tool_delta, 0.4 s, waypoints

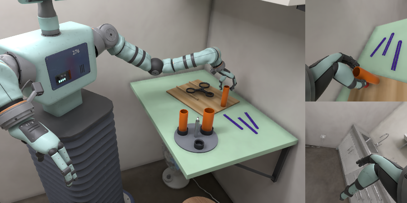R -201 363 325, 0 100 0, 84 0 -55, 81, tips 13 -10 103, 18 89 104, 3 90 105. L 379 599 1066, 0 100 0, -100 0 4, 39, tips 13 -13 105, 20 -65 106, 5 -64 106. Base. Camera 721, -1 54 84, 100 1 0

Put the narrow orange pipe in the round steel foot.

R500500500500500500500 L500500507500500500485t500494500i500511500m500510500 B500500500
